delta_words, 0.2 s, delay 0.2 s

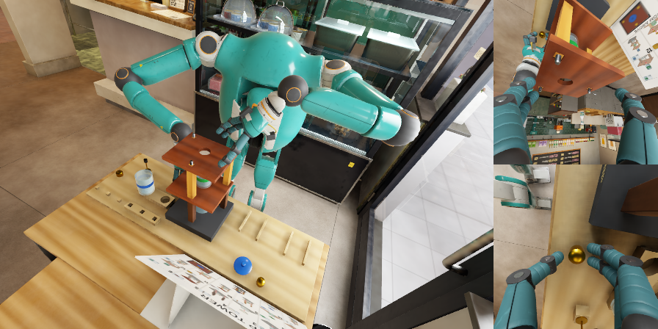R -154 719 663, 0 100 0, -18 0 -98, 35, tips 0 -27 145, 12 25 147, -12 25 147. L -5 397 507, -64 77 -5, 7 0 -100, 119, tips 0 70 145, 12 -67 147, -12 -65 147. Base. Camera 751, 10 67 74, 99 -15 0

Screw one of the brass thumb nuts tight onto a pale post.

R right 0 close 13t500506500i500492500m500492500 L right 0 close 25t500490500i500519500m500519500 B500500500
